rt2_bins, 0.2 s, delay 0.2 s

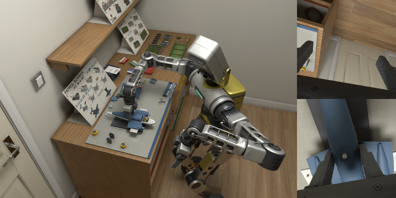R 464 -203 87, 0 -1 -100, -57 -82 0, 43. L 359 282 271, 29 -17 -94, 50 86 0, 110. Base. Camera 651 893 1228, -20 -71 -67, -95 30 -3

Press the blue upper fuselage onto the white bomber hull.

0 128 128 128 128 128 130 121 128 128 128 128 128 128 0 128 128 128
